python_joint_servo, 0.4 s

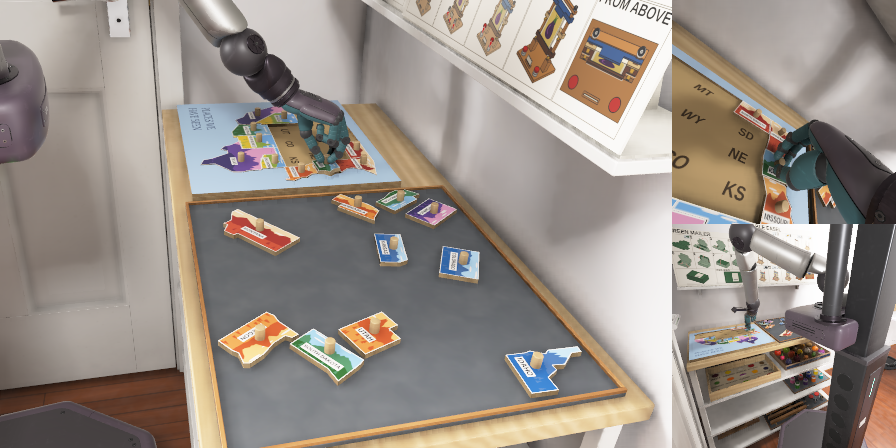R joints -50 67 -40 102 8 -11 47, 602 113 36, 15 -7 -99, 96 -24 16, 3, tips 15 39 124, 24 58 125, 6 57 125, -10 43 56, -22 42 51. Torso joints 720. Base. Camera 165 -879 511, 37 79 -49, 92 -39 6
arm.servo_j([-0.878, 1.163, -0.692, 1.775, 0.146, -0.198, 0.815])
arm.gripper.move(0.003)
arm.move_thumb(0.015, 0.039, 0.124)
arm.move_index(0.024, 0.058, 0.125)
arm.move_middle(0.006, 0.057, 0.125)
arm.move_ring(-0.010, 0.043, 0.056)
arm.move_little(-0.022, 0.042, 0.051)
torso.move(0.720)
base.move(0.000, 0.000, 0.000)

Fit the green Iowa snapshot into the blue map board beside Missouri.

arm.servo_j([-0.737, 1.099, -0.574, 1.726, 0.050, -0.121, 0.778])
arm.gripper.move(0.000)
arm.move_thumb(0.016, 0.048, 0.121)
arm.move_index(0.023, 0.052, 0.124)
arm.move_middle(0.006, 0.053, 0.123)
arm.move_ring(-0.010, 0.044, 0.055)
arm.move_little(-0.021, 0.041, 0.052)
